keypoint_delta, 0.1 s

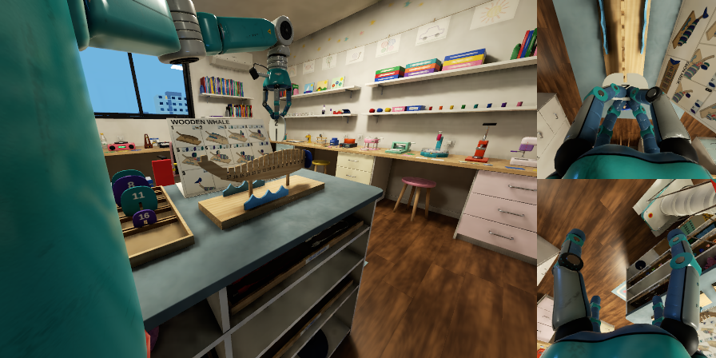R 353 -91 -64, 0 100 0, -62 0 78, 126, tips 0 -73 123, 72 0 123, 0 72 123, -72 0 123. L 27 -23 604, 0 100 0, -100 0 7, 5, tips 0 9 123, 9 0 122, 0 -10 123, -10 0 122. Base. Head 52 17. Camera 1087, 0 30 95, 100 0 0

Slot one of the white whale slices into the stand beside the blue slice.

R499500499501500501501500501 L499500499506499501495499501t500483489i478500485m499524484r524500484 B550500500
